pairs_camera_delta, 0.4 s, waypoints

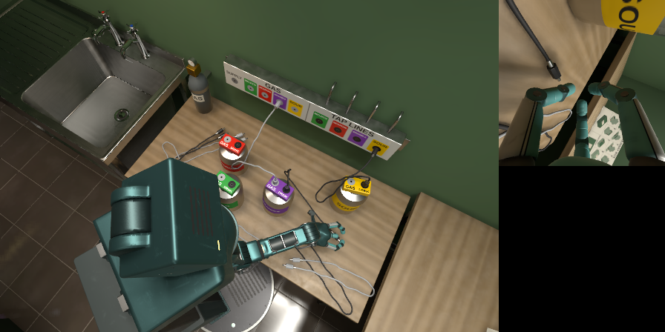R 364 286 1190, 85 20 49, 52 -9 -85, 25, tips 0 -21 152, 18 11 152, -18 10 152. Base. Camera 1293, -2 -41 -91

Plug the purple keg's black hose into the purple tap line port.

position x=-7 y=-5 z=+7 rotation rx=+18.8 ry=+5.5 rz=+31.0 grip=+1 thumb thumb_x=+0 thumb_y=+0 thumb_z=+0 index index_x=+0 index_y=+0 index_z=+0 middle middle_x=+0 middle_y=+1 middle_z=+0 | base forward=+0 left=+0 turn_left=+0.0
